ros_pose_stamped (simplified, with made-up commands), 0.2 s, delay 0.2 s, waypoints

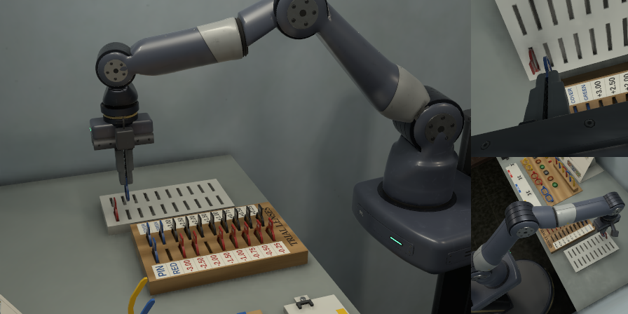R 650 -158 105, 0 0 -100, -100 10 0, 2. Camera 872 857 609, -37 -83 -41, -91 41 0
pose: {position: {x: 0.6504, y: -0.1579, z: 0.1053}, orientation: {x: 0.672, y: -0.740, z: 0.001, w: 0.001}}
gripper: {position: 0.0019}

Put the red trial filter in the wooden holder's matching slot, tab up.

pose: {position: {x: 0.6383, y: -0.0868, z: 0.1253}, orientation: {x: 0.672, y: -0.741, z: -0.002, w: -0.002}}
gripper: {position: 0.0000}
